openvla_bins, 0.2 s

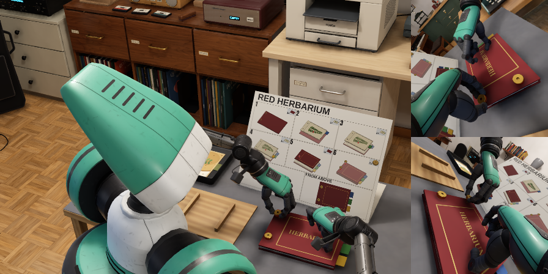R 304 268 1536, -6 60 80, -36 -76 55, 33, tips 16 13 109, 16 78 108, 6 44 75, -10 40 66, -22 39 60. L 206 213 1608, 7 83 56, -92 -16 35, 14, tips 15 -33 124, 23 -62 125, 6 -61 124, -11 -43 56, -22 -41 51. Base. Camera 1131, -7 -83 -56

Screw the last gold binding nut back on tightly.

128 128 128 128 128 128 102 128 128 128 128 128 128 128 128 128 128 128 128 128 128 128 128 125 126 128 128 128 0 128 128 128 128 128 128 128 128 128 128 128 128 128 128 128 128 128 128
